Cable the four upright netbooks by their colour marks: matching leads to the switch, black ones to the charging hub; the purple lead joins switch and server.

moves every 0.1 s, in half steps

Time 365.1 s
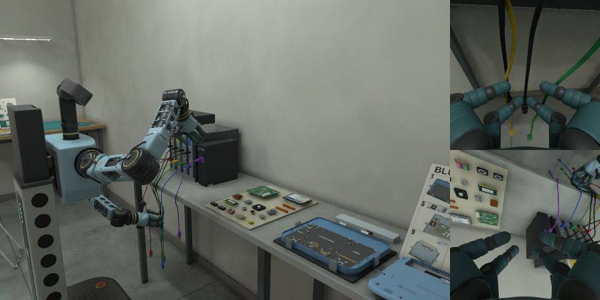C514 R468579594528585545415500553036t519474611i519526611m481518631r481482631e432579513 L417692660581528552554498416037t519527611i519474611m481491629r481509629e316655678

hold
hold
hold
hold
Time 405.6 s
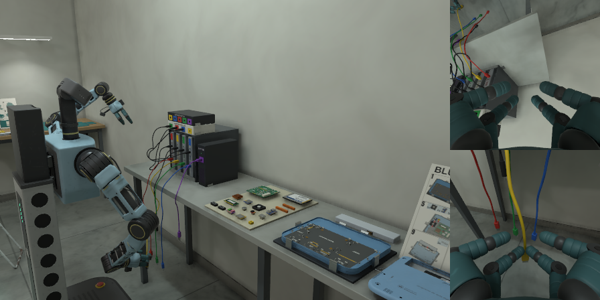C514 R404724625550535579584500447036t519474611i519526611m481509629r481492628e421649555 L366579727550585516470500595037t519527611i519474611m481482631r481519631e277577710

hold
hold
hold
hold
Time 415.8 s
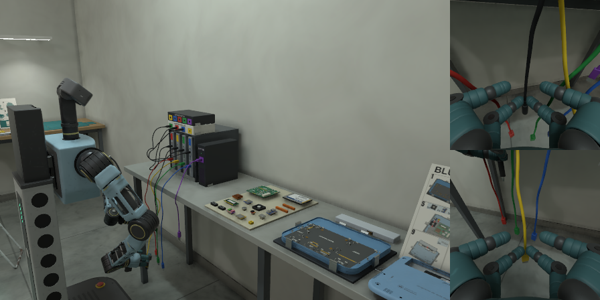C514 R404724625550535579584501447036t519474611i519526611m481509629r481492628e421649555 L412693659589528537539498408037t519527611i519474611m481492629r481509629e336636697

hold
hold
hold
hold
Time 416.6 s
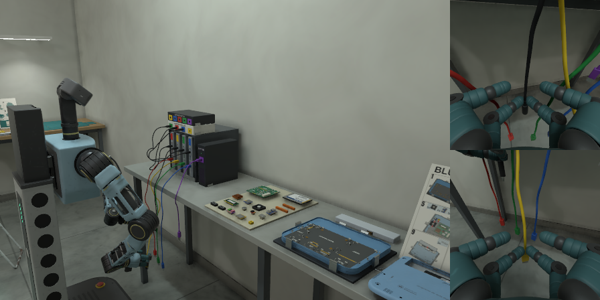C514 R404724625550535579584501447036t519474611i519526611m481509629r481492628e421649555 L412693659589528537539498408037t519527611i519474611m481492629r481509629e336636697

hold
hold
hold
hold
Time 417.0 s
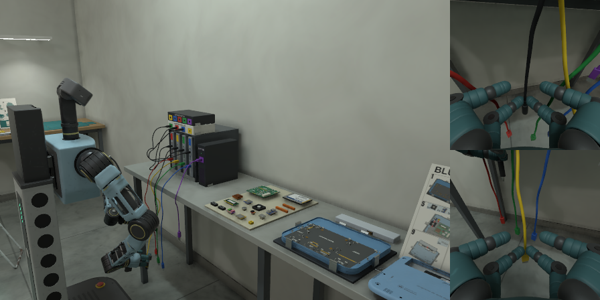C514 R404724625550535579584501447036t519474611i519526611m481509629r481492628e421649555 L412693659589528537539498408037t519527611i519474611m481492629r481509629e336636697

hold
hold
hold
hold
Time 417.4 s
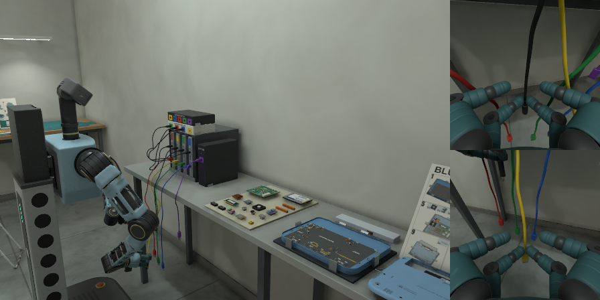C514 R404724625550535579584501447036t519474611i519526611m481509629r481492628e421649555 L412693659589528537539498408037t519527611i519474611m481492629r481509629e336636697

hold
hold
hold
hold
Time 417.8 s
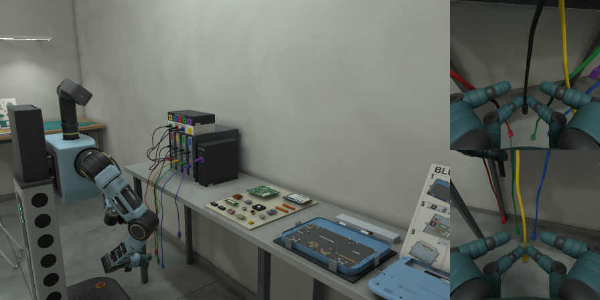C514 R404724625550535579584501447036t519474611i519526611m481509629r481492628e421649555 L412693659589528537539498408037t519527611i519474611m481492629r481509629e336636697

hold
hold
hold
hold
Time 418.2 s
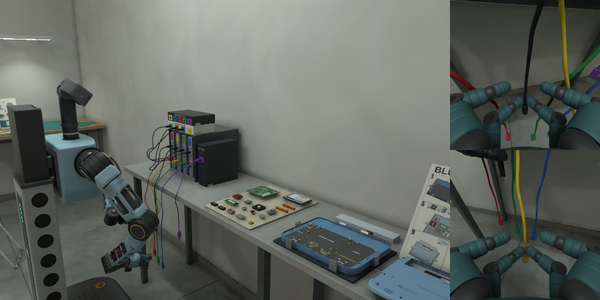C514 R404724625550535579584501447036t519474611i519526611m481509629r481492628e421649555 L412693659589528537539498408037t519527611i519474611m481492629r481509629e336636697

hold
hold
hold
hold
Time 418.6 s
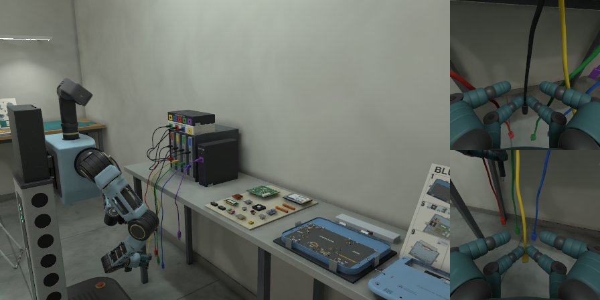C514 R404724625550535579584501447036t519474611i519526611m481509629r481492628e421649555 L412693659589528537539498408037t519527611i519474611m481492629r481509629e336636697

hold
hold
hold
hold
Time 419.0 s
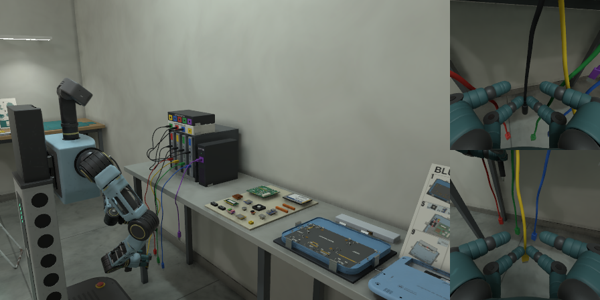C514 R404724625550535579584501447036t519474611i519526611m481509629r481492628e421649555 L412693659589528537539498408037t519527611i519474611m481492629r481509629e336636697

hold
hold
hold
hold
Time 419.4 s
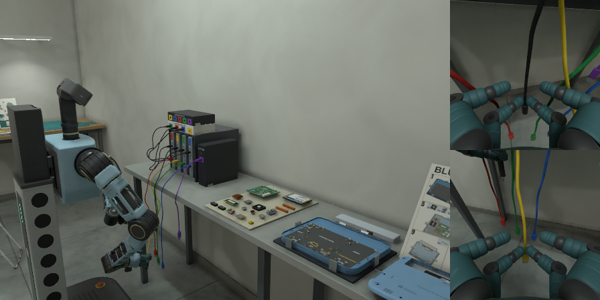C514 R404724625550535579584501447036t519474611i519526611m481509629r481492628e421649555 L412693659589528537539498408037t519527611i519474611m481492629r481509629e336636697

hold
hold
hold
hold
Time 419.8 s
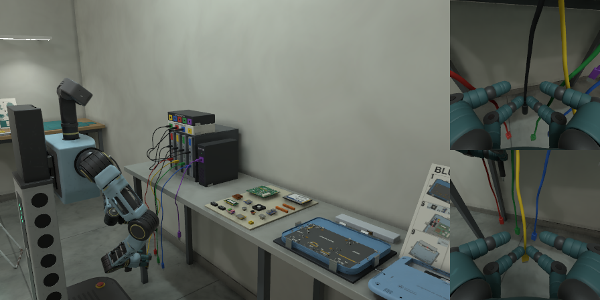C514 R404724625550535579584501447036t519474611i519526611m481509629r481492628e421649555 L412693659589528537539498408037t519527611i519474611m481492629r481509629e336636697

hold
hold
hold
hold
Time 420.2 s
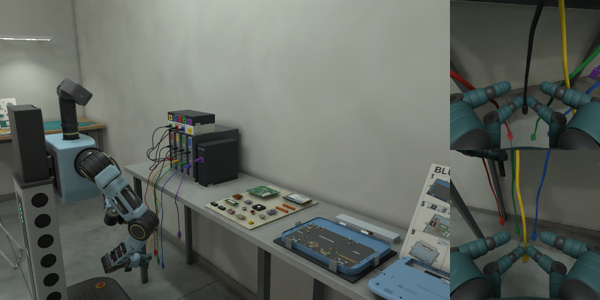C514 R404724625550535579584501447036t519474611i519526611m481509629r481492628e421649555 L412693659589528537539498408037t519527611i519474611m481492629r481509629e336636697

hold
hold
hold
hold
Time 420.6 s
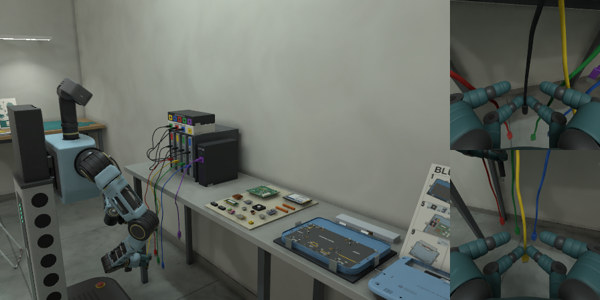C514 R404724625550535579584501447036t519474611i519526611m481509629r481492628e421649555 L412693659589528537539498408037t519527611i519474611m481492629r481509629e336636697

hold
hold
hold
hold
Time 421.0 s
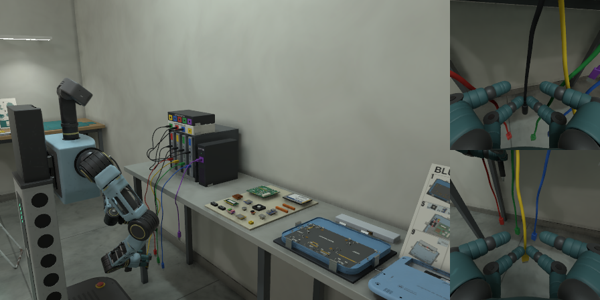C514 R404724625550535579584501447036t519474611i519526611m481509629r481492628e421649555 L412693659589528537539498408037t519527611i519474611m481492629r481509629e336636697

hold
hold
hold
L475490489
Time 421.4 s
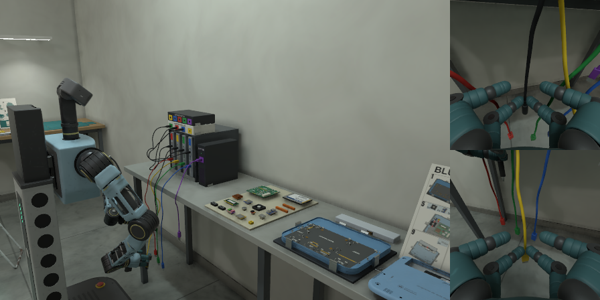C514 R404724625550535579584501446036t519474611i519526611m481509629r481492628e421649555 L412693659589528537539498408037t519527611i519474611m481492629r481509629e336636697

L451480480
L429470470
L423466469496500500500
L438472479478500506500e472488524
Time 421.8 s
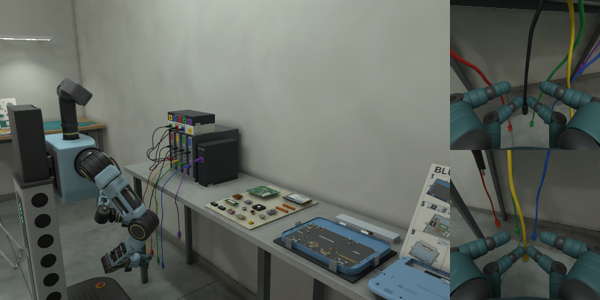C514 R404724625550535579584501447036t519474611i519526611m481509629r481492628e421649555 L401689654588530536538497408037t519527611i519474611m481492629r481509629e333637698

L458478492458502511500e466470541
L477482504441500519500e460452554
L486478511433498524500
L489472513431492532500
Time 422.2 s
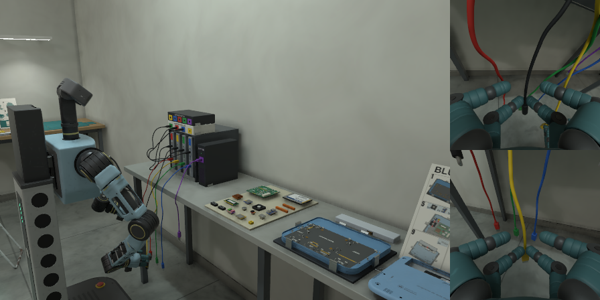C514 R404724625550535579584501446036t519474611i519526611m481509629r481492628e421649555 L396686655584550523541472413037t519527611i519474611m481492629r481509629e326630706

L490464515434488537500
L491454512439482541500
L491444508442474544500
L493430500449466547500
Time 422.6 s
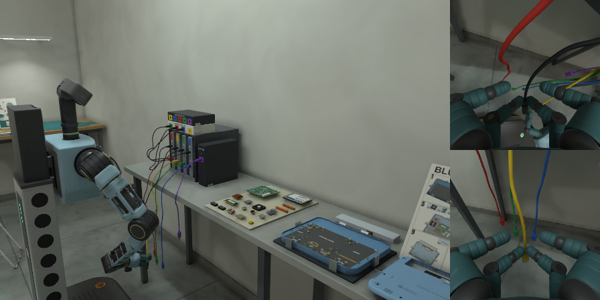C514 R404724625550535579584501446036t519474611i519526611m481509629r481492628e421649555 L395680657569571511556456430037t519527611i519474611m481492629r481509629e320619714

L492418491457458549500
L492404479466452548500
L490392468474444546500
L491382458480438540500
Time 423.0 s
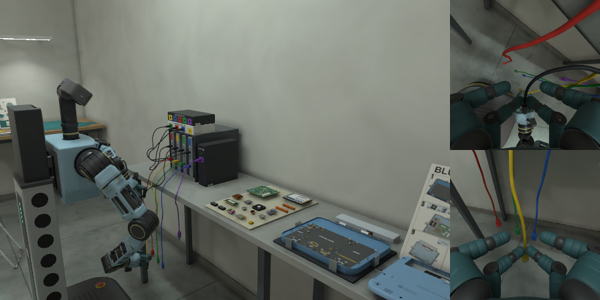C514 R404724625550535579584501446036t519474611i519526611m481509629r481492628e421649555 L393663653542590508585464463037t519527611i519474611m481492629r481509629e328611714

L494376450487432536500e623458457
L496372442491428531500e630430445
L498368438495426526500e625392437
L499368436498424520500e604366433
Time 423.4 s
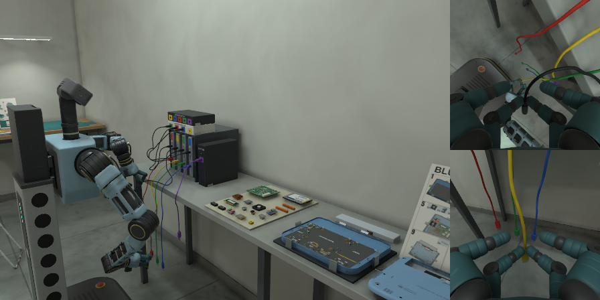C514 R404724625550535579584501446036t519474611i519526611m481509629r481492628e421649555 L392642644521597515598478503037t519527611i519474611m481492629r481509629e348601707

L503370435499424514500e581350428
L507374438499422510500e554344423
L512376442499420505500e529342420
L517378446498420501500e508350420
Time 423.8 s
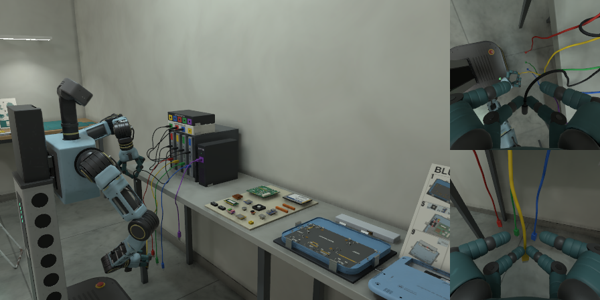C514 R404724625550535579584501446036t519474611i519526611m481509629r481492628e421649555 L393621634507598521587483546037t519527611i519474611m481492628r481509629e359575695

L522382452499420498500e492366421
L526388459497422495500e485388425
L532394467496422493500e486416434
L537398476496422489500e489440443
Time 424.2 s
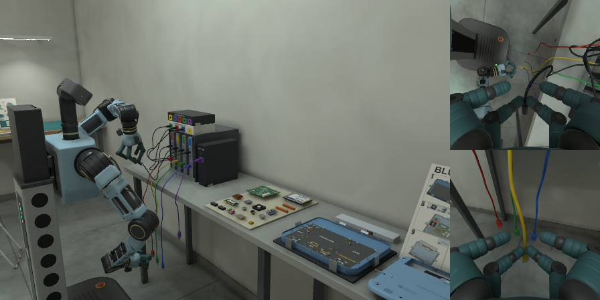C514 R404724625550535579584501446036t519474611i519526611m481509629r481492628e421649555 L398602628500598521557483580037t519527611i519474611m481492628r481509629e358555682

L542404484496422486500e485446444
L549410496494424483500e478448448
L555416507493426481500e479456454
L561422520494426478500e486468462
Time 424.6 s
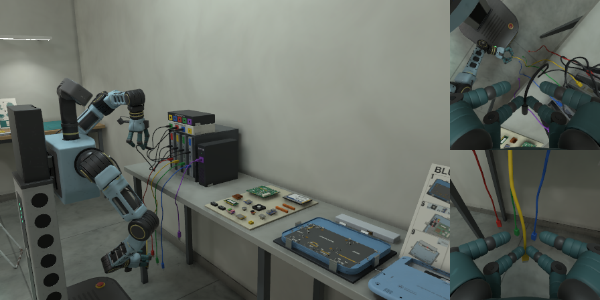C514 R404724625550535579584501446036t519474611i519526611m481509629r481492628e421649555 L407587627500598518515482597037t519527611i519474611m481492628r481509629e355546673

L565430531493426476500
L572440543492426472500
L579448553491428470500
L586462565492430467500
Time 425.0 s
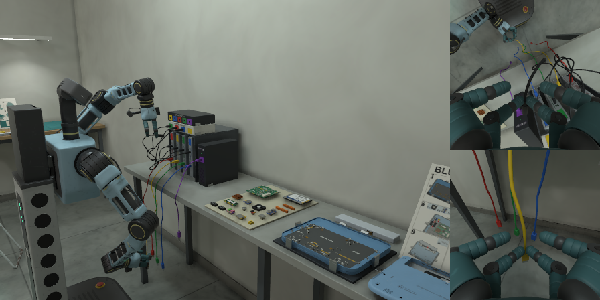C514 R404724625550535579584501446036t519474611i519526611m481509629r481492628e421649555 L418578632506599515476487596037t519527611i519474611m481492628r481509629e355544668

L592478576492432467500e511508491
L589498575494444471500e515514493
L582516570496458477500e521522497
L570526558e527528495
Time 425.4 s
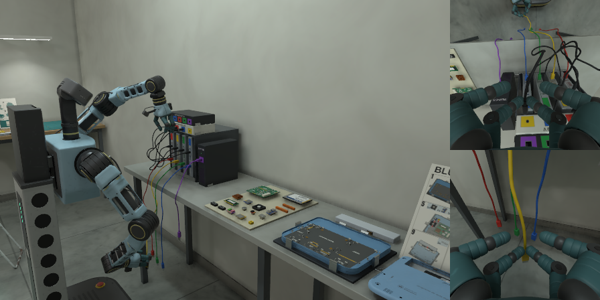C514 R404724625550535579584501447036t519474611i519526611m481509629r481492628e421649555 L435577646518597515441499581037t519527611i519474611m481492628r481509629e358546667

L558528549500490493500
L537520531
L516512516
hold
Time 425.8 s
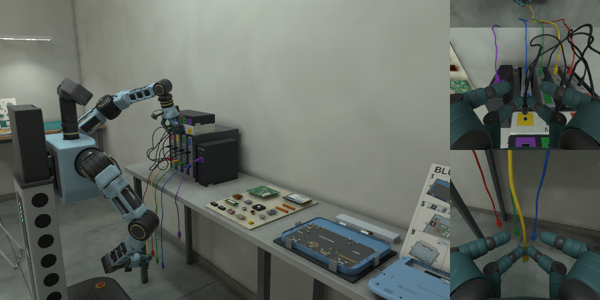C514 R404724625550535579584501446036t519474611i519526611m481509629r481492628e421649555 L441580651519597515439500579037t519527611i519474611m481492628r481509629e361550665

hold
hold
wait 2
L503500505501500497500
L509502511
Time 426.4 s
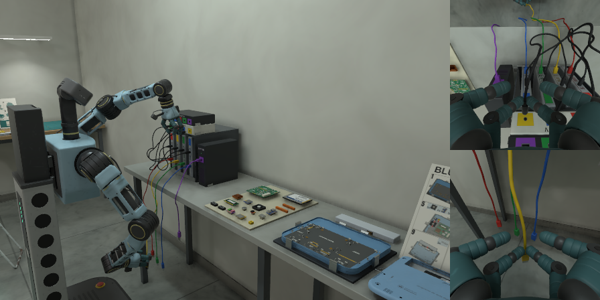C514 R404724625550535579584501447036t519474611i519526611m481509629r481492628e421649555 L441580651520597516439499580037t519527611i519474611m481492628r481509629e361550666

L513502513
L513500513
L512500512
L512498512501500497500
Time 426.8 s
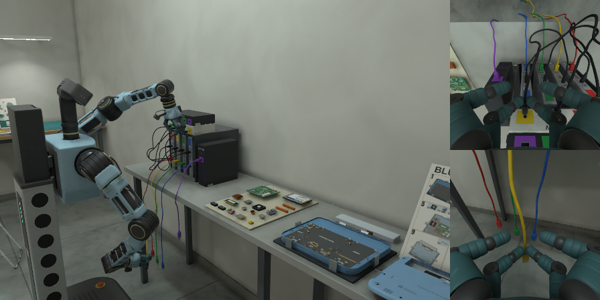C514 R404724625550535579584501446036t519474611i519526611m481509629r481492628e421649555 L444581653520597516439500580037t519527611i519474611m481492628r481509629e363552664

L513498513
L512498512
hold
L504500507
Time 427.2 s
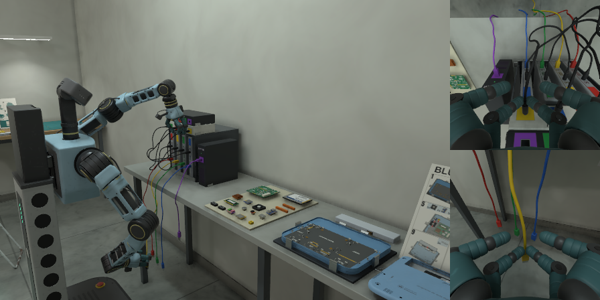C514 R404724625550535579584501446036t519474611i519526611m481509629r481492628e421649555 L446580654521597516439500580037t519527611i519474611m481492628r481509629e365554663

hold
hold
hold
hold
R500502500 L502502503
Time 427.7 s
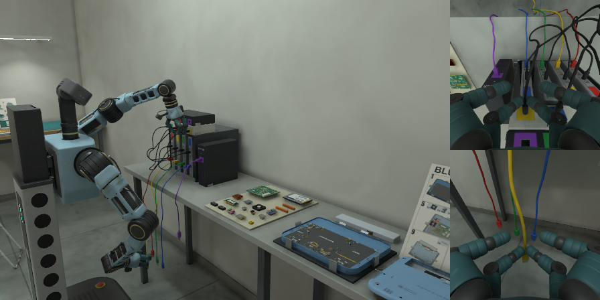C514 R404724625550535579584501446036t519474611i519526611m481509629r481492628e421649555 L446580655521596516439500580037t519527611i519474611m481492628r481509629e365554662

Re492494502 Le500490504
Re485488507 Le498480513
Re478482511 Le496470521
Re473478514 Le497466525
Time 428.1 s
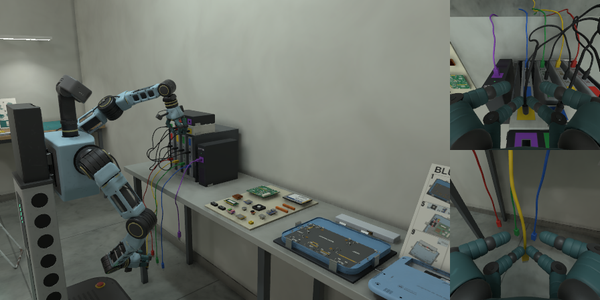C514 R404724625550534580584501447036t519474611i519526611m481509629r481492628e419647556 L446580655521596516439500580037t519527611i519474611m481492628r481509629e364551664

Re469474514 Le498462527
Re465472516 Le498458527
Re461470516 Le498458527
Re459470517 Le498460524
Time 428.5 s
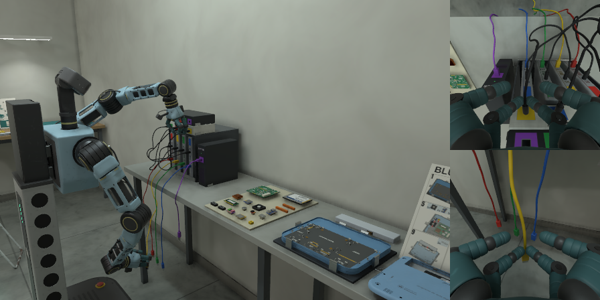C514 R404724625550534580585501447036t519474611i519526611m481509629r481492628e413643558 L446580655521596516439500580037t519527611i519474611m481492628r481509629e364544668

Re459472517 Le501462521
Re463474515 Le500468516
R498498501e468478512 L499500505e501474513
Re476484510 L500498504e501482509
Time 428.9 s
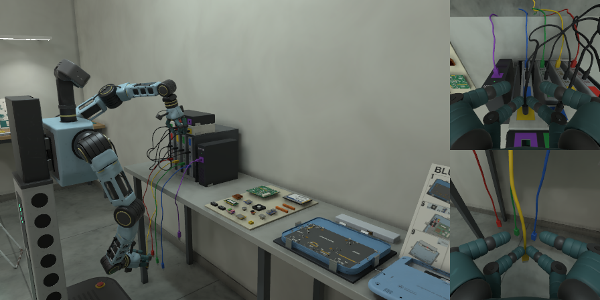C514 R404724625550534580585501447036t519474611i519526611m481509629r481492628e407638561 L446580655521596516439500580037t519527611i519474611m481492628r481509629e364538672

R498498501 Le503490505
L500500504
hold
hold
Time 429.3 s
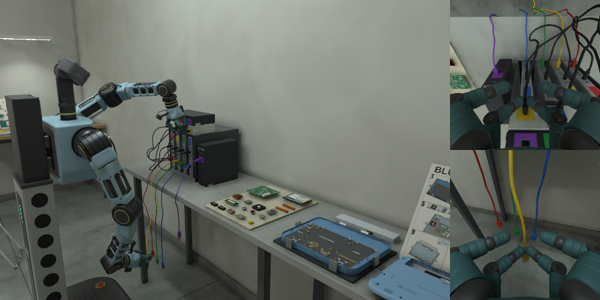C514 R404724625550535579585501447036t519474611i519526611m481509629r481492628e405637562 L446581655521596516439500580037t519527611i519474611m481492628r481509629e364537673

R500498500
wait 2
L505498509
L511498510
L514500512
